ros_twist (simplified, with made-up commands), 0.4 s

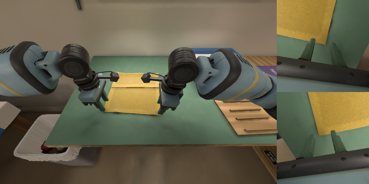R 463 -91 55, 7 10 -99, 99 -8 6, 40. L 477 145 57, 5 -11 -99, -100 8 -6, 39. Base. Head 0 48. Camera 221 0 413, 67 0 -74, 0 -100 0

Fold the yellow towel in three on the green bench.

right_twist: {linear: {x: -0.006, y: 0.000, z: -0.001}, angular: {x: 0.00, y: 0.00, z: 0.00}}
right_gripper: {position: 0.040}
left_twist: {linear: {x: -0.005, y: -0.001, z: 0.001}, angular: {x: 0.00, y: 0.00, z: 0.00}}
left_gripper: {position: 0.039}
cmd_vel: {linear: {x: 0.000, y: 0.000}, angular: {z: 0.000}}
head: {pan: 0.00, tilt: 0.00}
